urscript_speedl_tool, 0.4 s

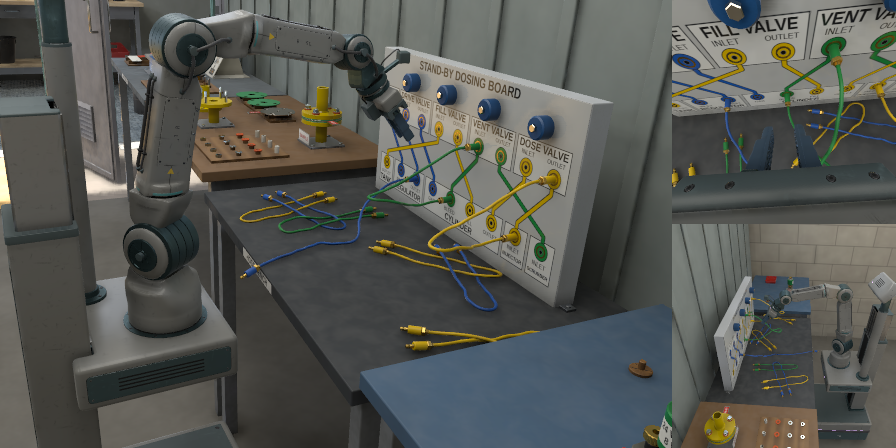R 166 342 1408, 57 78 25, 40 0 -92, 25. Base. Camera 604, 2 37 93, 100 -4 0

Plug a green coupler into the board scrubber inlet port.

speedl(in_tool([-0.159, -0.172, 0.022, 0.02, -0.02, -0.04]), a=5)
rq_move(198)
set_base([0.000, 0.000, 0.000])
